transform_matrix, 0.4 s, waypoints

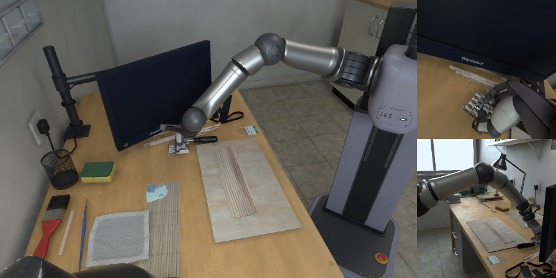R 432 -596 10, 26 -22 -94, -77 -64 -6, 8, tips 15 22 90, 17 48 91, 5 37 56, -8 35 50. Camera 1024 -15 648, -65 -48 -59, -57 82 -4
matrix: 0.587 -0.767 0.258 0.432 -0.737 -0.639 -0.221 -0.596 0.334 -0.060 -0.941 0.010; gripper: 0.008; thumb: 0.015 0.022 0.090; index: 0.017 0.048 0.091; middle: 0.005 0.037 0.056; ring: -0.008 0.035 0.050

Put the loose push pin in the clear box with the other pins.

matrix: 0.588 -0.767 0.258 0.419 -0.737 -0.639 -0.221 -0.587 0.334 -0.061 -0.941 0.049; gripper: 0.039; thumb: 0.013 0.004 0.094; index: 0.012 0.074 0.092; middle: 0.005 0.037 0.062; ring: -0.008 0.034 0.054
